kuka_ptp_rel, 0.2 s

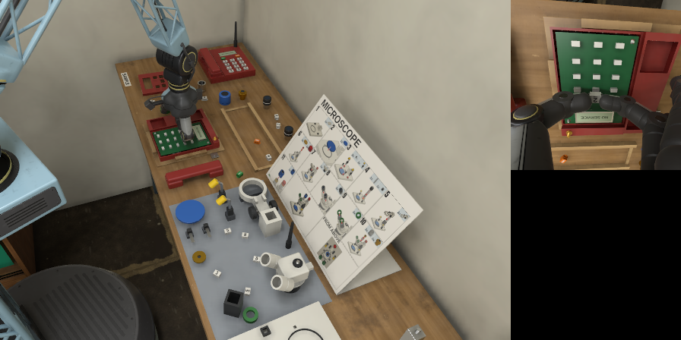R joints 10 37 13 123 -13 19 -55, 597 27 52, 2 6 -100, 39 92 7, 10, tips 0 -18 158, 30 111 168, 0 15 160, -30 116 164. Torso joints 493. Base. Camera 21 -802 933, 51 46 -72, 70 -71 5

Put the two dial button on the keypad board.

PTP_REL {A1 -0.04, A2 0.03, A3 -0.04, A4 0.03, A5 -0.01, A6 -0.08, A7 0.01}
GRIP(0.0)
SET_index({index_x 0.0, index_y -1.2, index_z 0.2})
SET_ring({ring_x 0.0, ring_y -1.1, ring_z 0.4})
